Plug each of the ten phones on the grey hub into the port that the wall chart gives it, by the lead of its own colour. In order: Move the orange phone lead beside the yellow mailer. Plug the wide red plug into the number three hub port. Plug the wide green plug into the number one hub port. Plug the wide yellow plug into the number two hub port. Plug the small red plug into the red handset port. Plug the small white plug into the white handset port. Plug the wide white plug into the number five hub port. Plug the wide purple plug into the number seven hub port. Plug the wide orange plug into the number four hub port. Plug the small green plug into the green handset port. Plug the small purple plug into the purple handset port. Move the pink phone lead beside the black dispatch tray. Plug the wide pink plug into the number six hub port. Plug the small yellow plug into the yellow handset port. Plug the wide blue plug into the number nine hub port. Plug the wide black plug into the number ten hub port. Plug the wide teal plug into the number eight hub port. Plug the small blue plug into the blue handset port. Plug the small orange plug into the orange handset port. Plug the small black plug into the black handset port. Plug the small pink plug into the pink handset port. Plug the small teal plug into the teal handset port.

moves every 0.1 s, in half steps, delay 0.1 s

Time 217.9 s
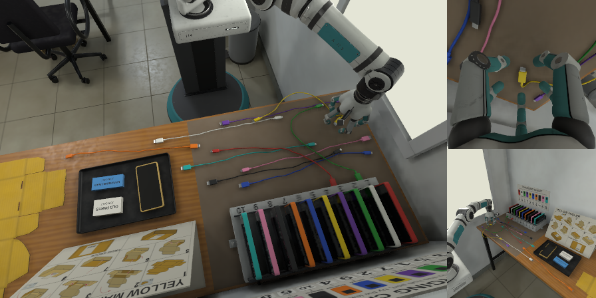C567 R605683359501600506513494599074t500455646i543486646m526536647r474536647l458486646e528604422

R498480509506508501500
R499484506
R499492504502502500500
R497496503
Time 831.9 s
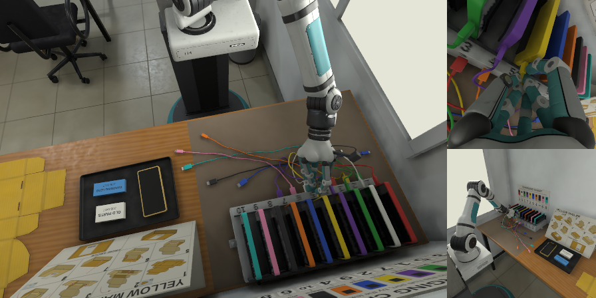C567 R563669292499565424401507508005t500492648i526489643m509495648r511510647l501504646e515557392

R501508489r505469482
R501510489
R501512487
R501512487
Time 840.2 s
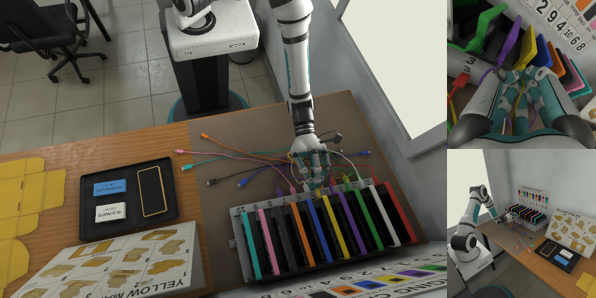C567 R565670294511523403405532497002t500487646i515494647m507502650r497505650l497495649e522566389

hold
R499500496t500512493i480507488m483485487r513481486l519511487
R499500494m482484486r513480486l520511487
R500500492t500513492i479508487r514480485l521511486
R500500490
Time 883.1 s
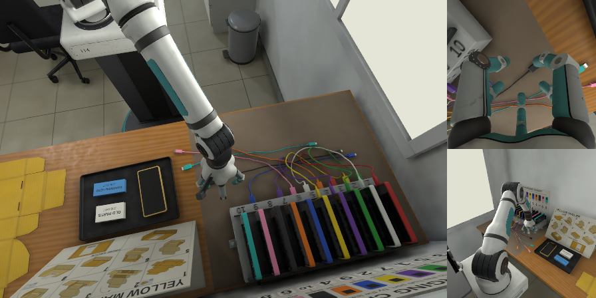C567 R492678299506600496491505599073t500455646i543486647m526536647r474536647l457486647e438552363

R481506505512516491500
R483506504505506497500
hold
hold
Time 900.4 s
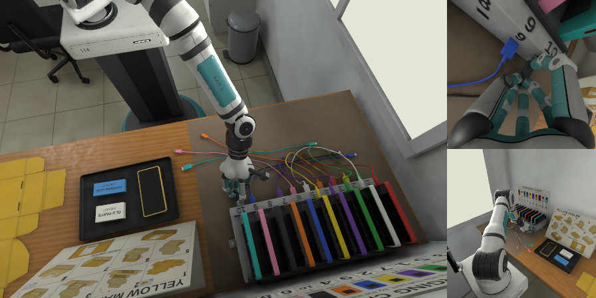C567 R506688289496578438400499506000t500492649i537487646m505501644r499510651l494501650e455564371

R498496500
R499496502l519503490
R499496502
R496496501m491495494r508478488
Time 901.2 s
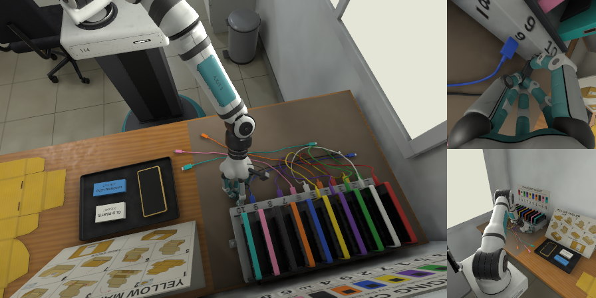C567 R506688289496578437400499505000t500492649i537487646m505500644r500510651l494501650e455563371

R499498494i493503497
hold
Rt500515491
hold
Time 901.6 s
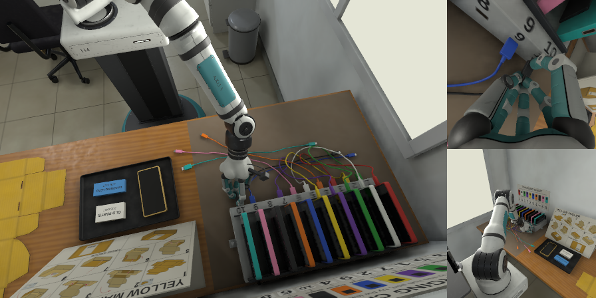C567 R506688289496578437400499505000t500492650i537487646m504501644r500510651l494501650e455564371

Rr508478489
hold
Rt500517491i491504497m490493493r510476487l521504488
R499498496494500499500t500519489i487505496m488490491r512473484l525504485
R499498496487500497500i487505495m488490490r512473483
R499496496484500496500t500520488i487506495l526505484
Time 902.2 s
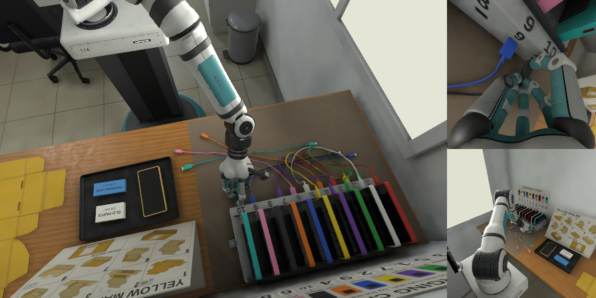C567 R506689289496576435400500505000t500492649i537486646m504500644r500510651l494501650e455564372

R500494498484500496500
R500492498484500496500
R501492498483500496500
R501494498483500496500t500517490i495502498m491494493r509477487l521503488
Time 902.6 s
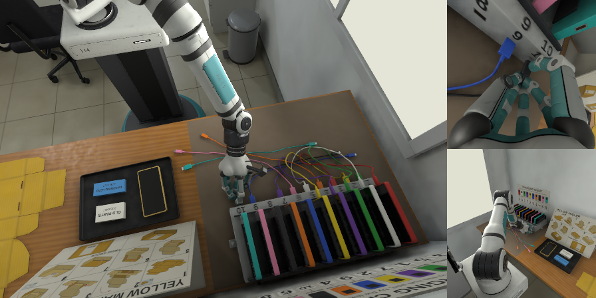C567 R506688289498568427400503505000t500492649i531490643m504500644r500510651l495501650e457565373

R501498498483500496500t500512494i505499502m494498498r505483492l514501493
R501496498483500496500i506498502m494499498
R501494496484500496500i505498502
R501494496t500514492i501500500m493497496r507481490l516502491
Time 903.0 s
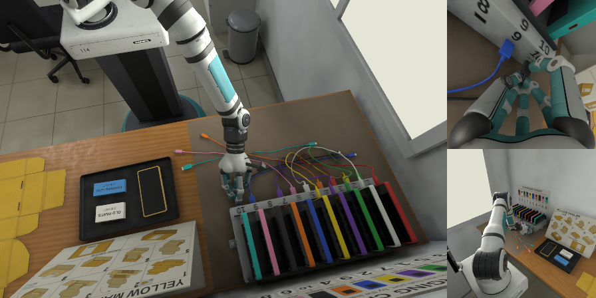C567 R506689289499559419400506505000t500492650i534489644m505500645r500510651l494501650e459567374

R501494498496500499500t500515492i498501500m493496496r508480490l518502491
Ri496501499m492495495r509478489l519503490
Rt500516491i496501499m491494494r509477488l520503489
Rt500517490i495501498m490493493r510476486l522504488
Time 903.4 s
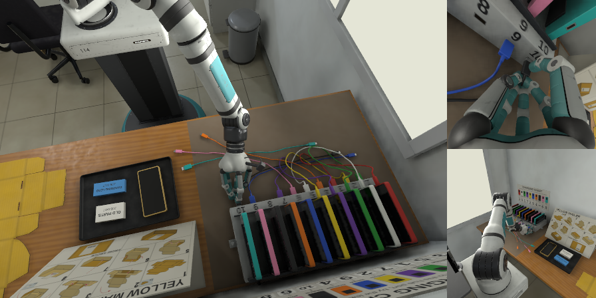C567 R506689289500557418400507505000t500492650i531490644m505500645r500510651l494501650e459568374

Rt500518490i495501498m489492492r510476486l523504487
Rt500519489i495501498m489491491r511475485l524505486
R501494494t500520489i496501499m488490490r511473484l525505485
R502494491i498501499m488491491r511474484l524504486
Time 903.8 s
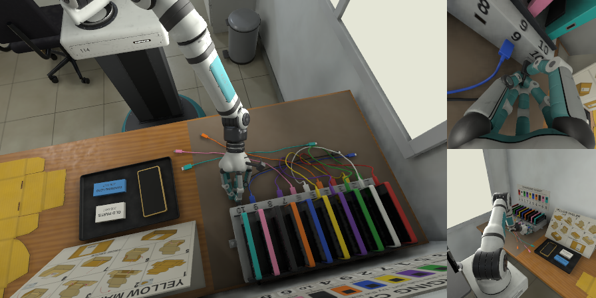C567 R506689289500557418400507505000t500492650i527491642m505500644r502510650l495501649e459568374

Rt500515492i504499502m492495496r506480490l517502491
Rt500513493i507498502m493498498r504483492l514501493
R498498500500500500500
Rt500514493i503499501m493496497r506481491l516502492
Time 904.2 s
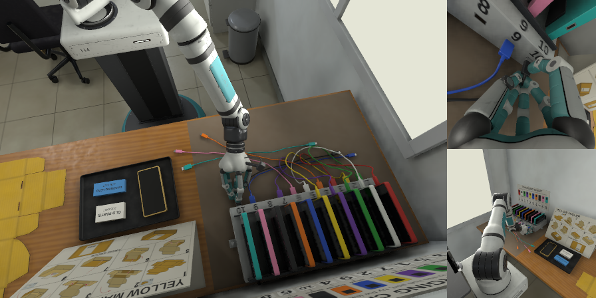C567 R506689289499557418400507505000t500491650i532489644m505500645r500510651l494501650e459568374

Rt500515492i499500500m491496496r507480490l517502491
Rt500516491i497501499m490495495r507479489l518503490
Rt500518491i496501499m490494494r508478488l520504489
Rt500519490i496502499m489493493r509477487l521504488
Ri496502499m489492492r510476486l523505487
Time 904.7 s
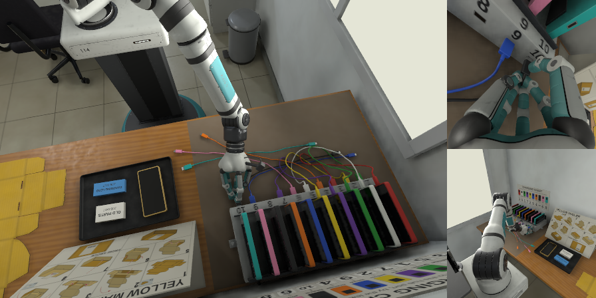C567 R506689289499558418400507505000t500491650i530490644m505499645r501509650l494501650e459568374

R501492498t500520489i496502499m488491491r511475485l524505486
Rt500521488i496501498m487490491r511474484l524505485
R502492500t500516492i503499501m491496496r506480490l517503491
Rt500514493i506498502m493498498r503483492l513502493
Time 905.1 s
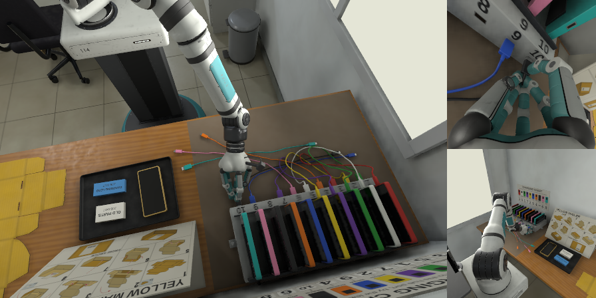C567 R506689289499558418400507506000t500491651i528491643m505499646r502509650l495501649e459568374

R501494498m492498497r504483492l514502493
Rt500516492i503499501m491497496r505482491l516502492
Ri499500499m491495495r506480489l517502491
Rt500518491i497501499m490494494r507479489l518503490
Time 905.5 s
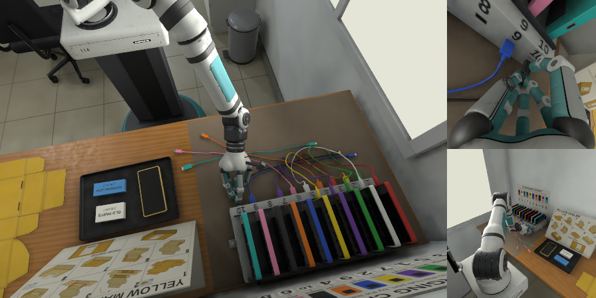C567 R506689289499558418400507506000t500491651i533490645m505499646r501510651l495501650e459568374

Rt500518490i496501498m489493493r508477488l520503489
Rt500519490i496501499m489492493r509477487l521504488
Rt500520489i496501499m488491492r510475486l523504487
Rt500521488i496501498m487491490r510475485l524505485
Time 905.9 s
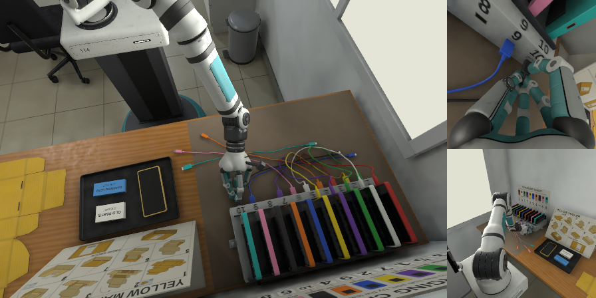C567 R506689289499558418400507506000t500491651i529491643m505498646r502509650l495500650e459568374

Rt500523487i496501498m486490489r511474484l525506484
Rt500521489i498501500m487492491r509476486l522505487
Rt500516492i504499502m490497496r504481491l515503492
R501494494t500515493i506498503m492499498r502483493l513502494
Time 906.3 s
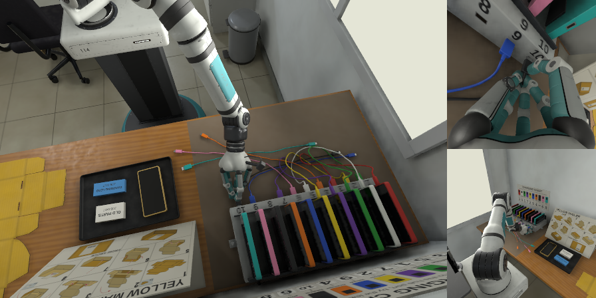C567 R506688289499558418400507506001t500491651i528491643m506498646r503509649l496501649e459568374

R502494491i506498502
R503494489t500516492i502499500m491497496r504482491l515502492
R503494487t500517491i499500499m491496495r506481490l517503491
R503494487t500518491i497501499m490495495r507479489l519503490
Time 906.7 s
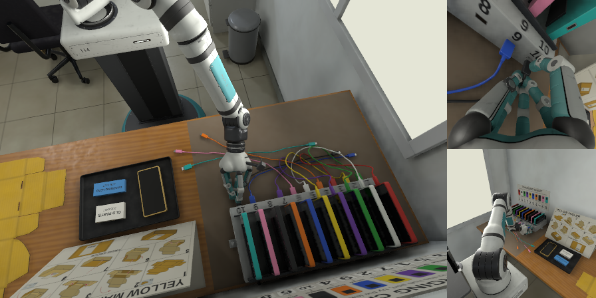C567 R506689289499558418400506505000t500490651i533489644m505498646r501510651l494501650e459568374

R501494487t500519490i496501499m490494494r508478488l520503489
R501492485t500520490i496501499m489493493r509477487l522504488
Rt500521489i496501499m489492492r509476487l523505487
Rt500522488i495502498m488491491r510475485l524505486
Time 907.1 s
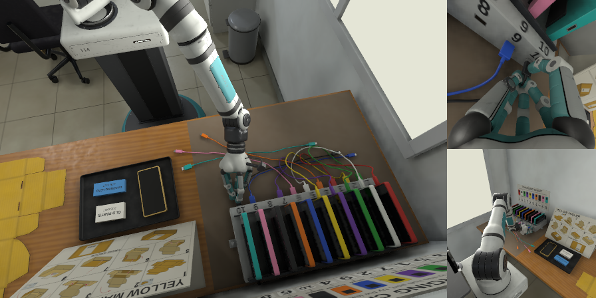C567 R506689288499558418400506505000t500490651i530490644m504498646r501509650l494501650e459569374

Rt500517491i502499500m492496495r506481490l517503491
Rt500516492i504499501m493498497r504483492l514502493
hold
Rr505483492l515503492
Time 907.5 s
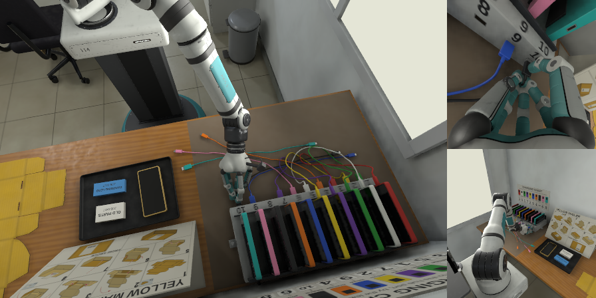C567 R506689288499558418400506505000t500490651i532490644m504498646r501509650l494501650e459569374

R502494491t500513494i501500501m496500498r505487494l512502494
R500494498t500500497i499500501m503510501r496499499l498497499
R498494500t500485497i497501502m513524503r486513500l482492500
R499496502t500479496m514524502r483517497l476489499
R499496504500498498500i497501501m515527501r483517497l474489496
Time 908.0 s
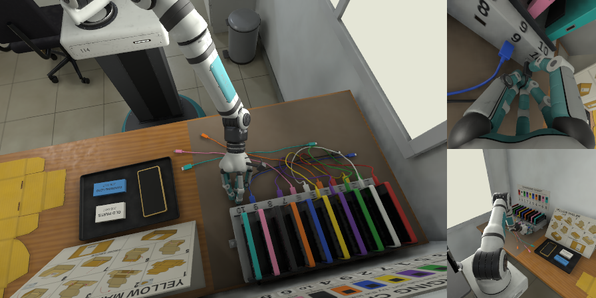C567 R506688288499557418400507505012t500483649i532490646m507507646r495514650l490498649e459568374

R499496504501498496500t500490498m512519498r488509497l473490496
R499498504502496493500t500496499m504508499r493503499l473491498
R499500506502496491500m500501500l473492501
R499502506501496489500m498497501l474493504
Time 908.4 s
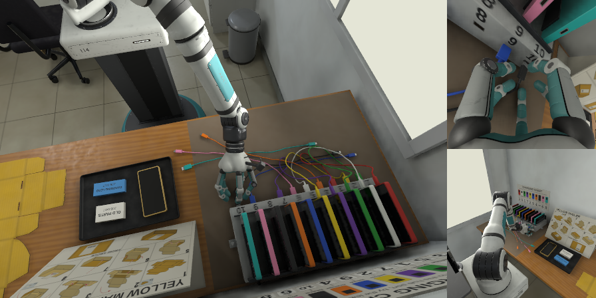C567 R506686288504558419401511503049t500469647i530490647m520528646r482525647l478491639e458565373

R500502508501494489500l475494506
R498500509501494489500l477495507
R498500507501494489500l479497507
R498500507502494491500l482498506
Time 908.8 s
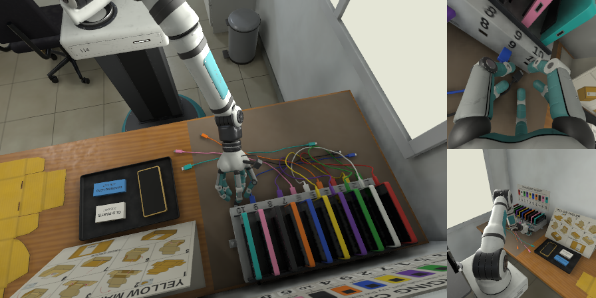C567 R507685289512559420402520500047t500468647i530490647m518526646r481525647l467487643e456562373

R497500505500496492500l485500505
R495502505501496494500l489501504
Rl493502503
Rl495503503
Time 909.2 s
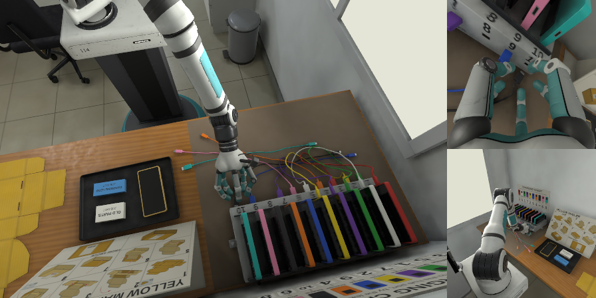C567 R507684289518558421403525497047t500468647i530490647m518526646r481525647l461486647e454561372

Rl497504502
Rl498504502
Rl499505501
Rl500505500
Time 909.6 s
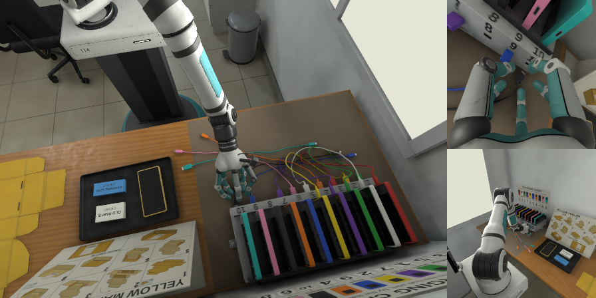C567 R507684289518559421403525497047t500468647i530490647m518526646r481525647l463488649e454561372

Rl501505500
Rl501504499
Rl502503499
Rl502502499
